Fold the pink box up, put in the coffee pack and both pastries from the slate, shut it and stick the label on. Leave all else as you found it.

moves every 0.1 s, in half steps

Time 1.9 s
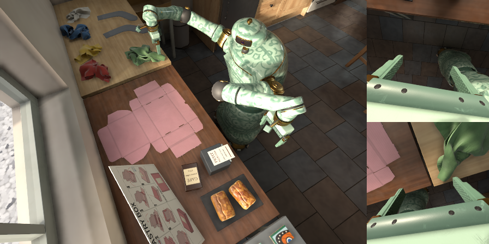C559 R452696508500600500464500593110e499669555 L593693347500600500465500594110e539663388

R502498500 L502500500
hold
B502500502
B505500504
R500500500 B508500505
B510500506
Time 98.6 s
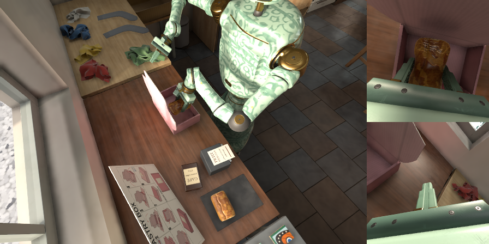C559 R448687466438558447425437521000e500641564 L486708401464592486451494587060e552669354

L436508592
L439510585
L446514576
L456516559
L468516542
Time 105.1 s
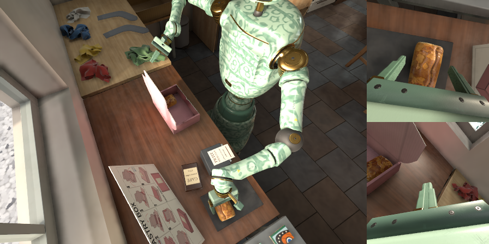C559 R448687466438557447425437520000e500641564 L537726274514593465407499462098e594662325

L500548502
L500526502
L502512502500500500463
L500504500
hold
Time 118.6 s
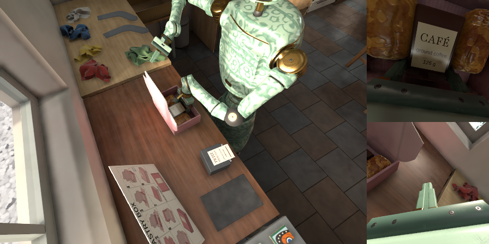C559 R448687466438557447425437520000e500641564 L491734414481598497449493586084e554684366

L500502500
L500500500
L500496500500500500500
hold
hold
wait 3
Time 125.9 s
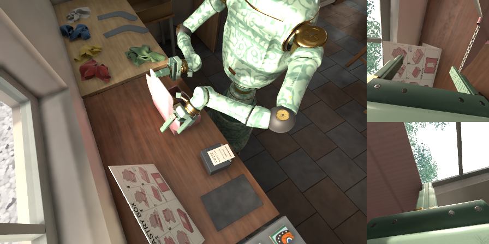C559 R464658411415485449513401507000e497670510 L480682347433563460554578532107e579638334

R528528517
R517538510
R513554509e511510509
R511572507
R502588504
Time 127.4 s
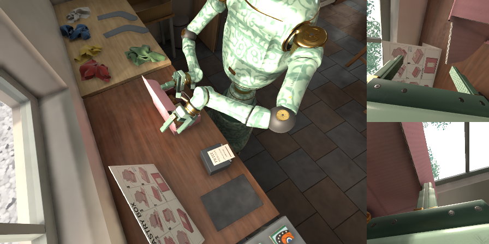C559 R466683413415485449513401507000e504676511 L479682347433563460554578532107e579638334

R520480534502502498500e496492533
R536462569503502494500
R520464594512502481500
R489474602521500468510
R456486593524500461509e472432598
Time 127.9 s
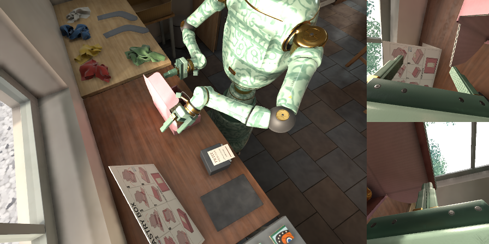C559 R469677430414501449499400499011e503671529 L479682347433563460554578532107e579638334

R432498578524500459540e464418578
R414508558525502457540e462416554
R404514543525502457540e461422530
R397516529525502457540e461430510
R397518519524502459540e461442490
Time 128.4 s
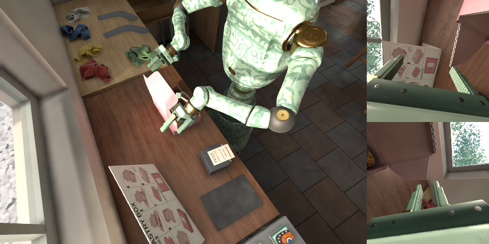C559 R450679443421539454466408479026e493651541 L479682347433563460554578532107e579638334

R407514496520500464540
R421514474517500468540
R438510467510500481530
R456508469
R478504482
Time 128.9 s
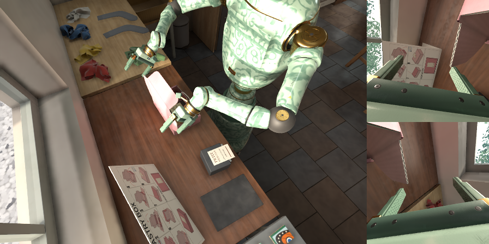C559 R427683439434565462445424467110e485645529 L479682347433563460554578532107e579638334

hold
hold
hold
hold
hold
R504500500
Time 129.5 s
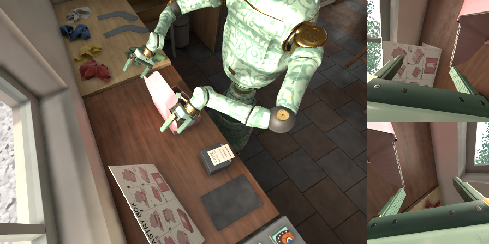C559 R426683438434564462445423467110e485645528 L479682347433563460554578532107e579638334

R508498499498500502500 L500498504
R512498497496500504500 L501498506498500502500
R512496497496500504500 L501498508
R510498495 L499498508
R505498493 L497498506
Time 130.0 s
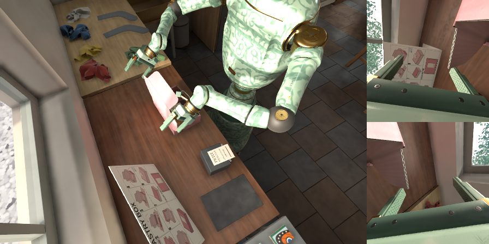C559 R429683437432562460447421468110e485646529 L479682348433562460553579532107e578638334

R505500491 L497500506
R505498493 L497500508
R507498493 L495498511
R505498493 L495498511
R505500491 L497498508
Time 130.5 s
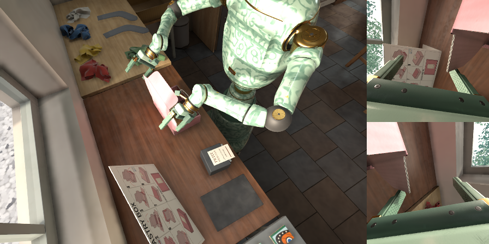C559 R430682435432562461447421468110e485647527 L478682350433562459553579531107e577639335

R500500500 L502500500
hold
hold
hold
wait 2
R519500508498500500500 L516498514
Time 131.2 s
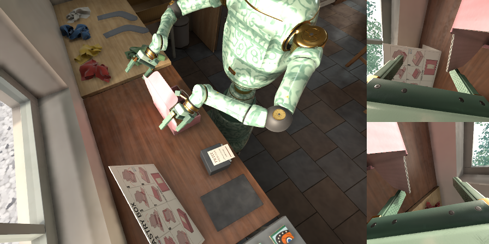C559 R429683435432562460447421468110e485647527 L478682350433562460553579531107e577639335

R538500512 L529500527
R543500507 L528500533502500500503
R540502496 L514500535502502502500
R534502476498494498500 L496500541504506502500
R532502458496488496500 L481502546504512502500
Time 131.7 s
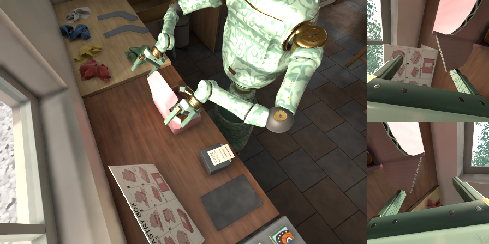C559 R438682437432561460449421467109e487648530 L483681356432562460554579529109e578640335

R527504453496482496500 L473504545504518502500
R523502453498476498500 L473502543502522502500
R525500455498470498500 L473498545502528502500
R525498455498466498500 L475498543502534502500
R522498461498462500500 L478498537502538502500
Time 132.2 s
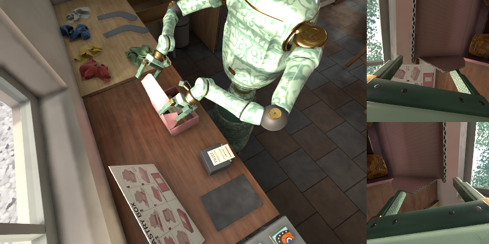C559 R443683426442562447455422458110e485647527 L477682366426562475559578520110e575640337

R517498472498464500500 L485498528502536502500
R511498487498478498500 L492498515500524502500
R506498495
R502498500498498500500
hold
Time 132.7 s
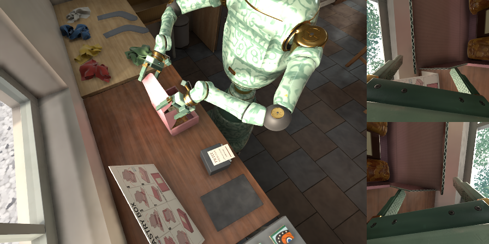C559 R446683421454562436464421450110e484645528 L474682371422562491562579506110e576638336

R500500500500500500500
hold
hold
R498504496505494506500 L496506500494506499500e492490501
R493510491509488511479 L492512499487512495479
R491512489511486513500 L488514497483514496500
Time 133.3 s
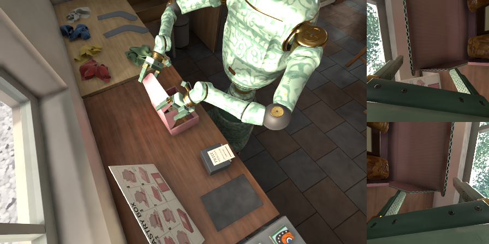C559 R445684421454562436470422445106e484645527 L473683371423563491563578500094e574636336

R495512492509486511462 L492512499484514498474
R515510506499490512500 L515512510489508505500
R539522524491496511500 L541520522495502513500
R547526529485500512500 L549522527498500520500
R547526527485500510500 L547522527498500520500
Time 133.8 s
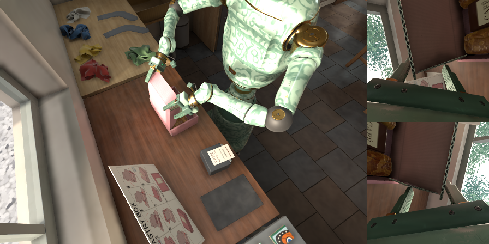C559 R450686424452555432483417446069e488648533 L478686374417555490556582489069e579641335

R547524527485500510500 L547520527498500520500
R547524529483500512500 L547522527498500522500
R554534534477500515500 L554532530499500526500
R560544538474500519500 L562542533497500530500
R554550536478498522500 L561548528491502529500e553560522
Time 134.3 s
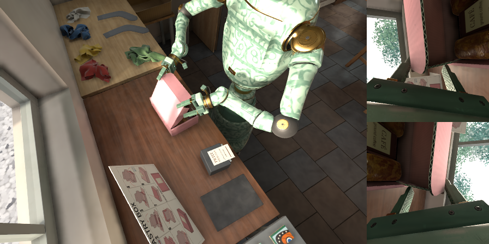C559 R463694432446535424494408462069e502660545 L492693381407536489537592487068e592657337

R542550532485496526500e584554529 L551548521485504526500e541546522
R529544527493496529500 L539544510478504522500e530534519
R521538524497496528500 L531536505478504517500
R512524515500496518500 L518522502485502510500
hold
